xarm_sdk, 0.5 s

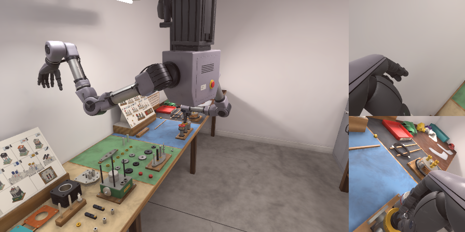R 360 -484 950, 0 1 -100, 54 -84 -1, 6, tips 11 31 125, 21 53 125, 5 51 123, -12 42 57, -27 39 52. L 592 425 1370, 0 0 -100, -100 0 0, 96, tips 15 12 123, 26 -105 124, 5 -106 125, -16 -106 122, -40 -102 103. Base. Camera -585 944 1618, 56 -75 -35, -80 -60 0
right.set_servo_cartesian([359.8, -484.1, 950.3, -179.4, -0.2, 32.8])
right.set_gripper_position(55)
right.move_thumb(11.4, 30.8, 124.7)
right.move_index(20.9, 52.7, 125.1)
right.move_middle(5.0, 51.3, 122.9)
right.move_ring(-11.6, 41.5, 56.6)
right.move_little(-27.4, 38.6, 51.8)
left.set_servo_cartesian([592.1, 424.8, 1369.7, -180.0, 0.0, -90.0])
left.set_gripper_position(850)
left.move_thumb(15.0, 12.0, 123.1)
left.move_index(25.9, -105.4, 124.4)
left.move_middle(5.0, -106.2, 125.3)
left.move_ring(-16.1, -106.3, 121.7)
left.move_little(-39.7, -102.0, 103.2)
base.move(0.0, 0.0, 0.0)

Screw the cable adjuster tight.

right.set_servo_cartesian([360.1, -486.1, 950.4, -180.1, -0.1, 11.3])
right.set_gripper_position(0)
right.move_thumb(21.9, 51.8, 117.7)
right.move_index(20.0, 45.7, 122.5)
right.move_middle(5.0, 50.3, 122.9)
right.move_ring(-11.6, 42.5, 55.7)
right.move_little(-27.4, 39.5, 51.1)
left.set_servo_cartesian([592.5, 424.5, 1370.0, -180.0, 0.0, -90.0])
base.move(-0.1, -0.1, 0.0)
